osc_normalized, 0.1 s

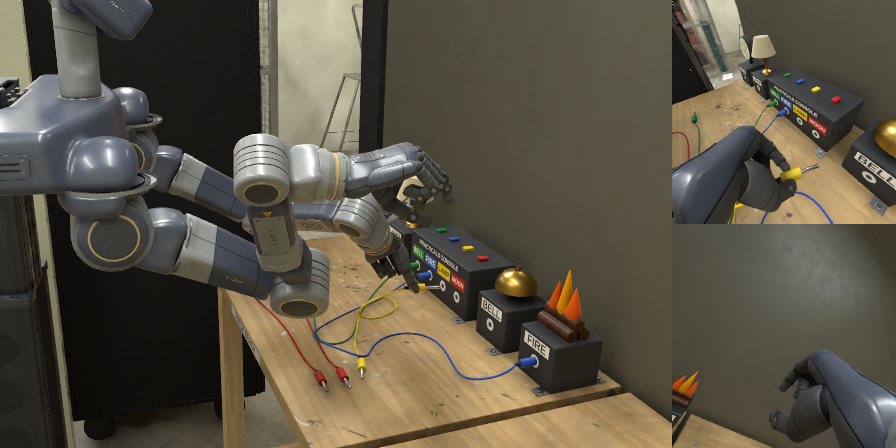R 502 -322 387, 72 0 -69, 69 0 72, 15, tips 15 26 124, 15 68 125, 6 44 74, -10 40 66, -21 39 60. L 602 35 112, 49 -13 -86, -18 -98 5, 2, tips 15 -35 124, 16 -60 125, 6 -45 65, -10 -43 57, -22 -41 52. Base. Camera 186 -1174 676, 20 92 -33, 98 -21 2

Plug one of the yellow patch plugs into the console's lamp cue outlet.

[0.000, 0.000, 0.000, 0.000, 0.000, 0.000, 0.71, 0.000, 0.000, 0.000, 0.000, 0.000, 0.000, 0.000, 0.000, 0.000, 0.000, 0.000, 0.000, 0.000, 0.000, 0.000, 0.002, 0.126, -0.033, -0.044, 0.000, 0.092, 1.00, 0.000, 0.000, 0.000, 0.000, 0.000, 0.000, 0.000, 0.000, 0.000, 0.000, 0.000, 0.000, 0.000, 0.000, 0.000, 0.000, 0.000, 0.000]
